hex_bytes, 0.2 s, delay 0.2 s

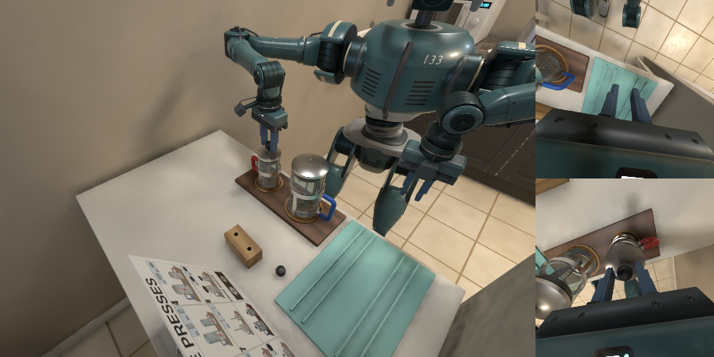R 3 436 621, 0 100 0, -61 0 79, 37. L 344 423 401, 0 100 1, 81 0 -59, 22. Base. Camera 1424, 0 68 73, 100 0 0

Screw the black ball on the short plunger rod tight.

7FD80081A7FD800A0DD9B800800800800800800CCD800800800
